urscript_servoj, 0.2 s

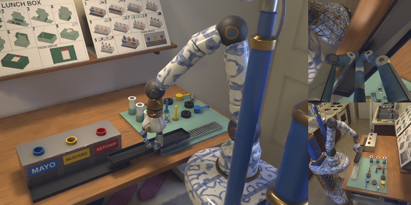R joints -3 11 40 131 -11 41 52, 306 208 67, 0 -1 -100, 100 -1 0, 0, tips 0 -9 145, 4 3 146, -5 3 145. Torso joints 516. Base. Camera -503 747 790, 73 -49 -47, -54 -84 2
servoj([-0.0556, 0.1964, 0.6986, 2.2915, -0.1997, 0.7139, 0.9021])
rq_move(255)
set_thumb([0.000, -0.009, 0.145])
set_index([0.004, 0.003, 0.146])
set_middle([-0.005, 0.003, 0.145])
set_torso([0.516])
set_base([0.000, 0.000, 0.0000])

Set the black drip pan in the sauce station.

servoj([-0.1702, 0.3176, 0.7277, 2.1542, -0.2975, 0.7702, 1.0948])
rq_move(165)
set_thumb([0.000, 0.024, 0.119])
set_index([-0.033, -0.019, 0.101])
set_middle([0.032, -0.019, 0.102])
set_base([0.000, 0.000, 0.0001])
